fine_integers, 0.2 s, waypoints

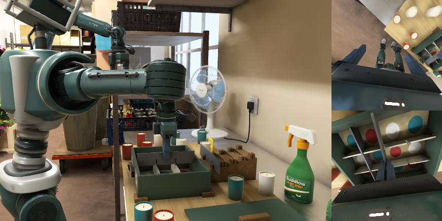R 336 -290 100, 0 1 -100, -46 -89 -1, 3. L 395 138 332, 0 0 -100, 0 -100 0, 110. Base. Camera -236 -1016 407, 61 78 -16, 79 -62 1
33596,-29009,10031,-30447,7338,0,308,39503,13759,33225,31415,6,32,11000,0,0,0

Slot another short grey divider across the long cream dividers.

33600,-29010,9537,-30441,7338,0,8,39504,13760,33223,31415,5,37,11000,0,0,0
